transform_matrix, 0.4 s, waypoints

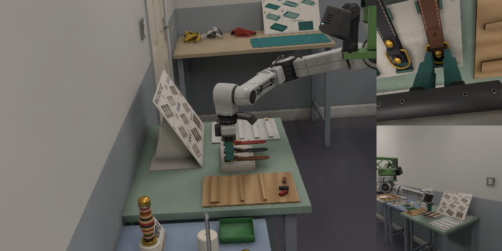R 837 158 45, 0 0 -100, -22 98 0, 19. Base. Camera 489 1775 805, 27 -89 -36, -96 -26 -9
matrix: -0.976 -0.219 -0.003 0.837 -0.219 0.976 -0.003 0.158 0.004 -0.002 -1.000 0.045; gripper: 0.019
base: 0.000 0.000 0.000

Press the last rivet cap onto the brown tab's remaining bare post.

matrix: -0.976 -0.219 -0.004 0.836 -0.219 0.976 -0.003 0.156 0.004 -0.002 -1.000 0.055; gripper: 0.026
